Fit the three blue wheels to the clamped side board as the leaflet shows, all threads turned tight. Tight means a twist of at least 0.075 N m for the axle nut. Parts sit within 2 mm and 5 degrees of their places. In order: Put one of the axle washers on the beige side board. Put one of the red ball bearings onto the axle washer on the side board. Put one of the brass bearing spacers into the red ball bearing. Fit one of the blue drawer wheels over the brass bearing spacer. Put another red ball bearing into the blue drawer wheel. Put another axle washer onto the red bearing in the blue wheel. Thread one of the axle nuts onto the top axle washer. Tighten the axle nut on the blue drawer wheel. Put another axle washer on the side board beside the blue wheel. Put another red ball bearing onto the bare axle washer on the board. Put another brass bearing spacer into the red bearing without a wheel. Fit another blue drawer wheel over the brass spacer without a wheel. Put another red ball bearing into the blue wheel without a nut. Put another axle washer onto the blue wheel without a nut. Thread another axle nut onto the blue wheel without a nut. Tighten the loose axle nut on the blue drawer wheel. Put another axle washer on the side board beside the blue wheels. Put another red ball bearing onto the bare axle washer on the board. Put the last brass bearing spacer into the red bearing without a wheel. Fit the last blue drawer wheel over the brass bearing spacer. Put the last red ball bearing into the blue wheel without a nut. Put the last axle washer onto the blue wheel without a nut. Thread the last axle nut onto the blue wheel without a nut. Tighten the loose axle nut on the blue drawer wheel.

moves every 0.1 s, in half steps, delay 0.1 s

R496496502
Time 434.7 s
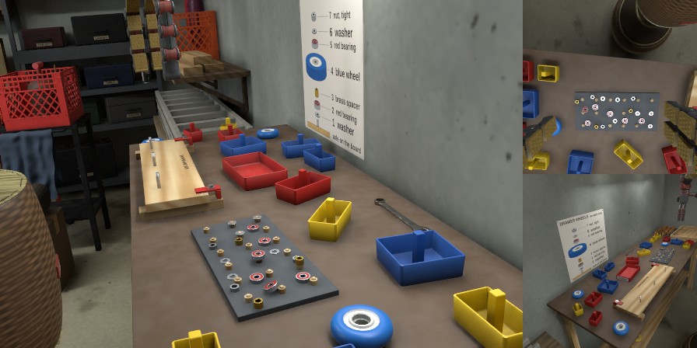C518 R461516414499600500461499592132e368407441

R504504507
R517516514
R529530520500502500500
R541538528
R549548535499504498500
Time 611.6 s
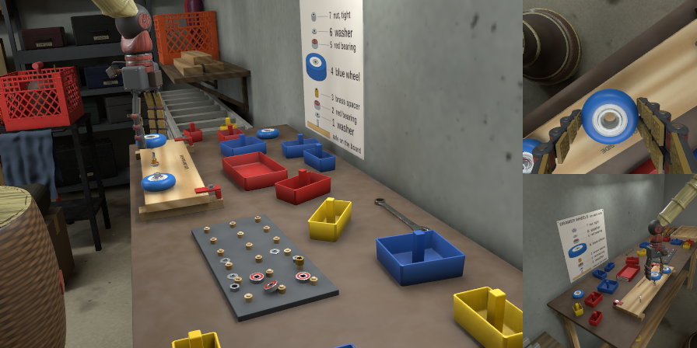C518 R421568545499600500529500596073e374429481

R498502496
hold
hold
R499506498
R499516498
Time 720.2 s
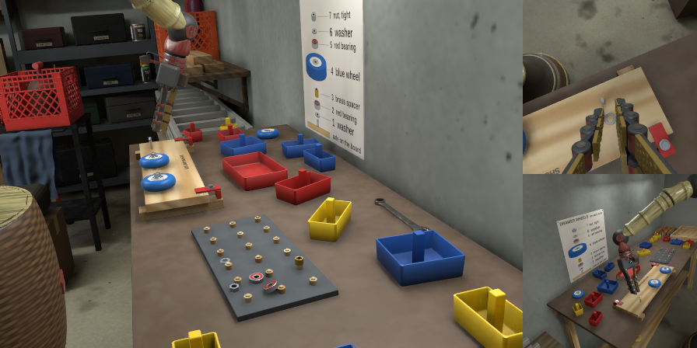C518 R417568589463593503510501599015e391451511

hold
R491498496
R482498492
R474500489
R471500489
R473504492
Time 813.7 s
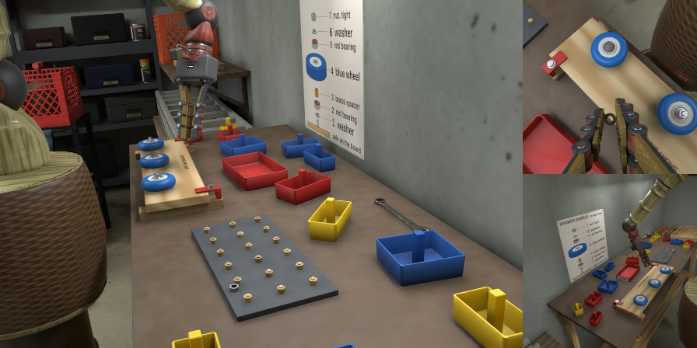C518 R447562533483592466411500545015e385428530

R437500585
R438500587
R438498587502500504500
R435498586
R437500585503500501500
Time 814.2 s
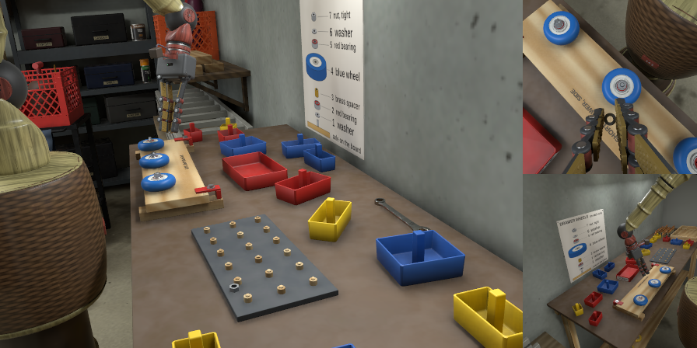C518 R431562557483592466411500545015e378427537

R437502585
R437506585
R440512581502500504500
R449520569
R459528554503500501500
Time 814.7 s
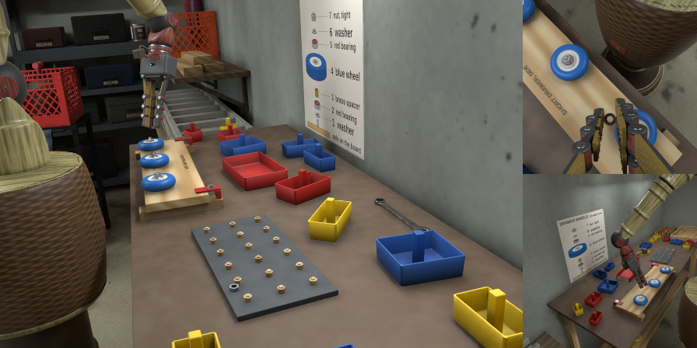C518 R415563580483592465410500544015e374428546

R476532531
R489530513
R498518501
hold
hold
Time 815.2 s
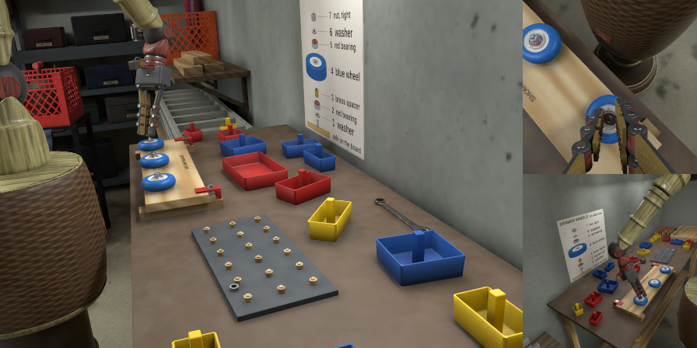C518 R409571588483592466410500544015e376431553

hold
hold
hold
hold
R500498496
hold
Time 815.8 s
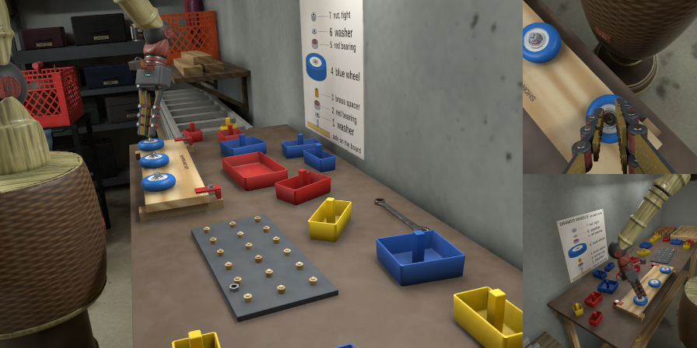C518 R409571588483593466410499544015e376431553

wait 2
R501498497
R501500497
hold
R498500496
R498502496
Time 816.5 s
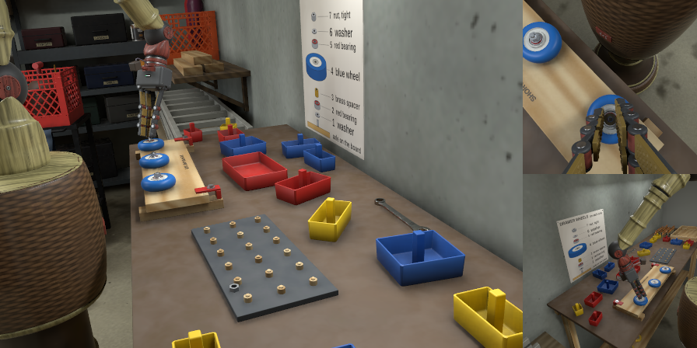C518 R410571588483593466410499544015e376432553

R498504496
R499502498
hold
hold
hold
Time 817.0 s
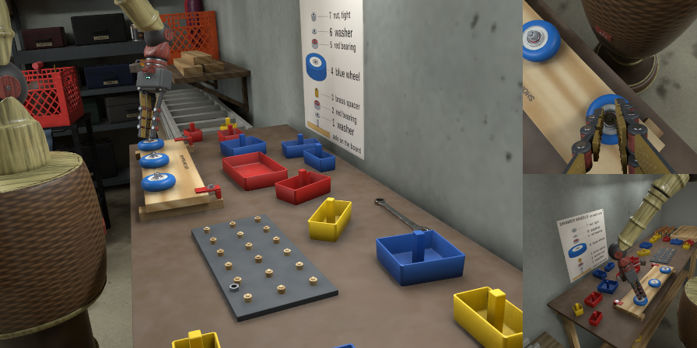C518 R410572588483593466410500544015e376432554

hold
hold
R498496496
hold
hold
hold
R498498496500500500510
R498498496500500500506
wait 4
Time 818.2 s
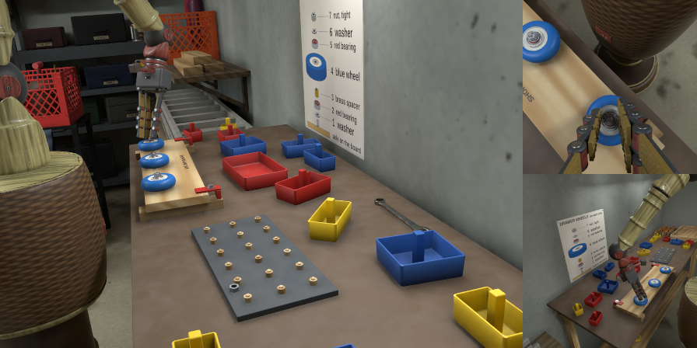C518 R409572587483593466410500544025e376432553

hold
hold
hold
hold
R501474493500498500500
R504454486503498501500
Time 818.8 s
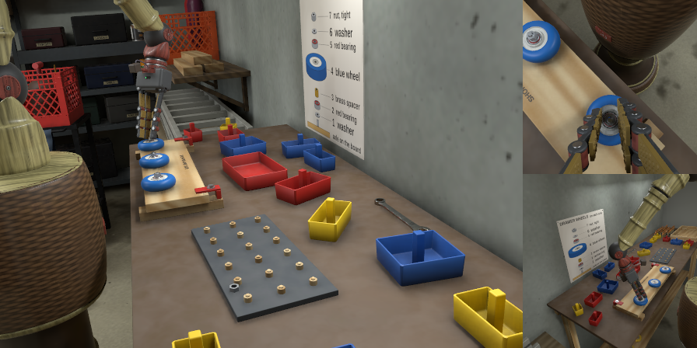C518 R409572587483592466410499544021e376432553

R515450460504496500500
R524460427504496500500
R533474406504494500500
R538484399504494500500
R539492396504494500500
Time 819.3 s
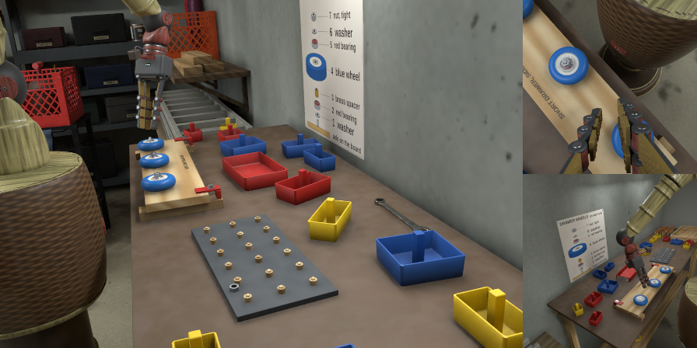C518 R415562572484594470408497540021e371426541

R540496398505494497500
R539498396505492497500
R538498395504492498500
R540498394504492498500
R541498395504494498500
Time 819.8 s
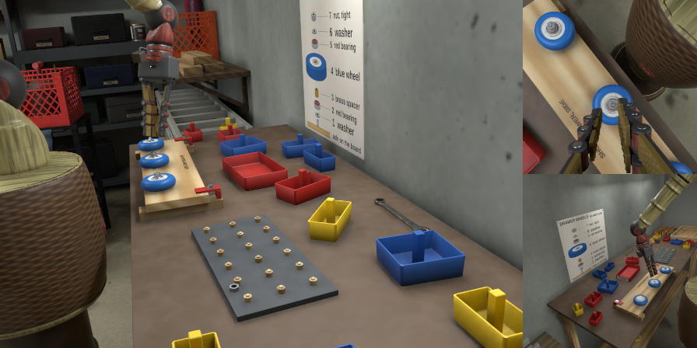C518 R425562545486596475406495535021e368423528

R541498395504494498500
R539498396504492498500
R539498396504492498500
R541498395503494496500
R541498395503494496500
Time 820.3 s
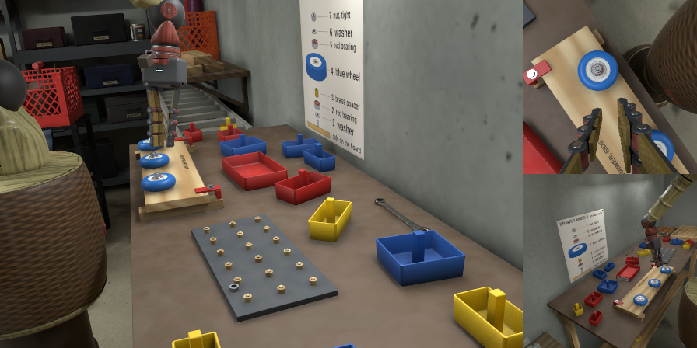C518 R436562518488597480404494529021e368423520

R539498396504492498500
R539498396504492498500
R541498395503492496500
R541498395503494496500
R539498396503494496500
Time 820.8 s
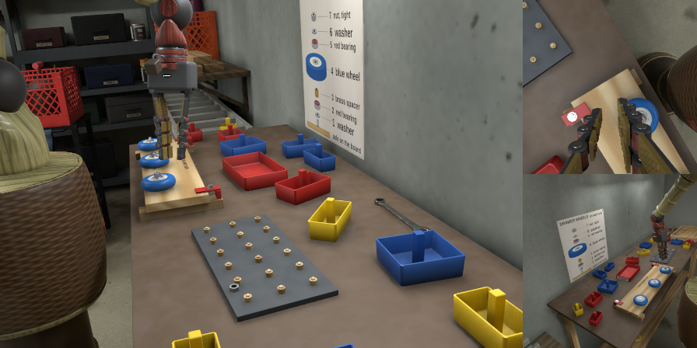C518 R446562490491598485403494522021e374424513

R539498396504492498500
R540498398504492498500
R540498398503494496500
R540498398503494496500
R539498396503492496500
